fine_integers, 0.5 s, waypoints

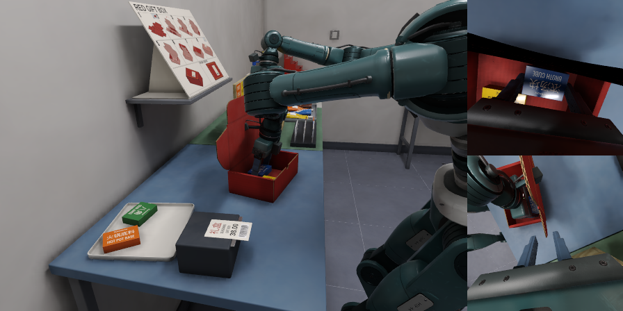R 560 -112 225, -3 34 -94, 100 8 -1, 32. L 509 8 28, 25 2 -97, 7 -100 0, 78. Base. Camera 67 802 453, 53 -76 -38, -83 -55 -4
55986,-11174,22534,-19446,-21014,-3327,3177,50853,834,2768,-31041,-1157,-3875,7814,0,0,0

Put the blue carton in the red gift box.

55959,-11181,22515,-19447,-21013,-3323,3177,50760,868,2168,-31020,-1179,-3878,9319,0,3,0
